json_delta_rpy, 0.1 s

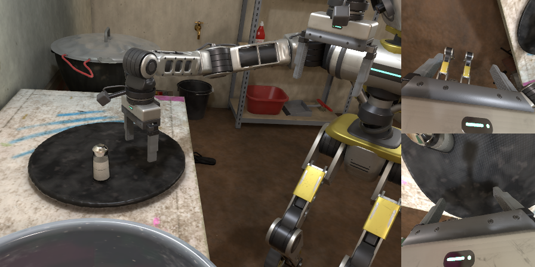R 565 -403 72, 1 2 -100, -26 -97 -2, 110. L 400 -52 312, 0 0 -100, 0 -100 0, 110. Camera 1077 152 522, -71 -52 -47, -63 77 10

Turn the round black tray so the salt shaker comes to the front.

{"right": {"position": {"x": 1.4, "y": 1.6, "z": 0.5}, "rotation": {"roll": -0.3, "pitch": 0.1, "yaw": 0.2}}}
